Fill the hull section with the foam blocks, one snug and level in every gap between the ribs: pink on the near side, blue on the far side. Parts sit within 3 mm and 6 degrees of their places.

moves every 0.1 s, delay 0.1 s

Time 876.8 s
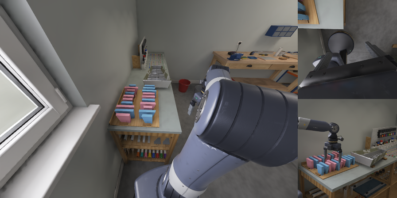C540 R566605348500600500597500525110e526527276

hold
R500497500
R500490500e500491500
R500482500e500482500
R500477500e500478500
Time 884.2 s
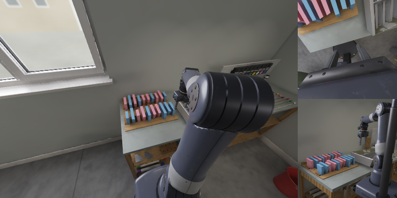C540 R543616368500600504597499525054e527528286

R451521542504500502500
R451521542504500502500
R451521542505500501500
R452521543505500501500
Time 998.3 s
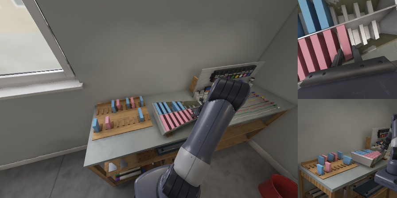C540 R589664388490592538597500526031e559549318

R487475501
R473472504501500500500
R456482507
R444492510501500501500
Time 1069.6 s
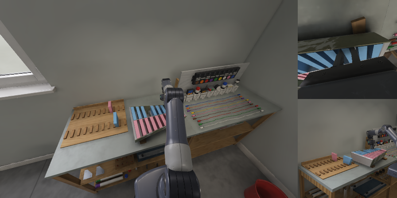C540 R538665413510593463596500527028e528582354

R500499499
hold
hold
R500490499
R498480498500499500504
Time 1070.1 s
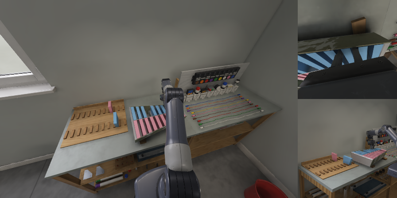C540 R538665413510593464596500527031e528582354

R487473496501494500500
R473472492502487501500
R460481489503473502500
R452492489504461502500
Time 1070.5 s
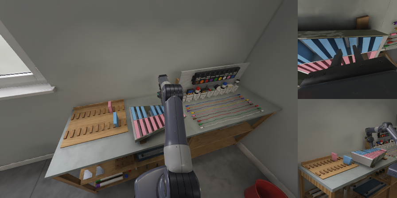C540 R532655412513593466593500536035e524574350

R449498489504456503500
R449499489504455505500
R448500488503454506500
R449500489502454505500
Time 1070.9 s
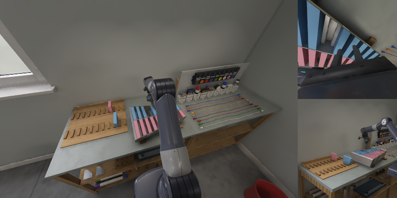C540 R507653407525596487545500589035e510561340

R447500489501454506500
R446500488500453506500
R446499487499454506500
R445499486498454506500
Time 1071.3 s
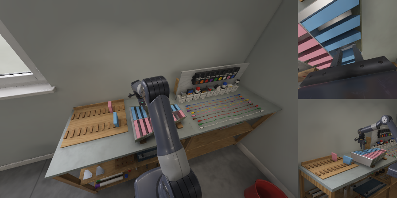C540 R487653403521598503485500599035e501554332

R445499486497453506500
R446500486496453505500
R448500486495454504500
R446500484495454503500
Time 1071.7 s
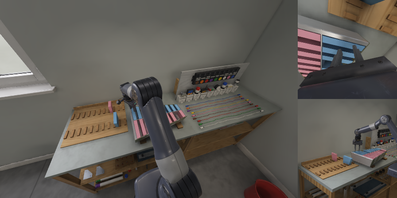C540 R459653397507599509419501559035e493553327

R447499484494454502500
R448500484494454501500
R451504485495461501500
R457509487496471501500
